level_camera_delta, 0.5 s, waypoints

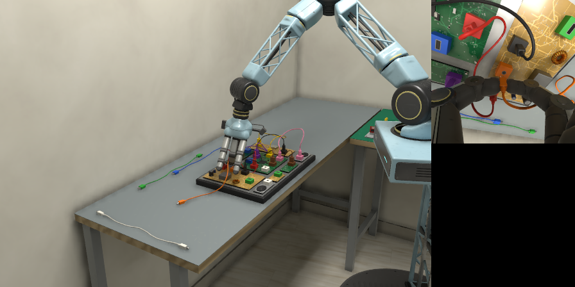R 51 667 1545, -15 99 -3, -22 -7 -97, 4, tips 0 -15 158, 30 126 156, 0 12 159, -30 127 155. Base. Camera 739, -1 36 93, 100 3 0

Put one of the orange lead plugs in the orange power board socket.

R500512502500500500496t500518489i500500500m500474483r500500501 B500500500
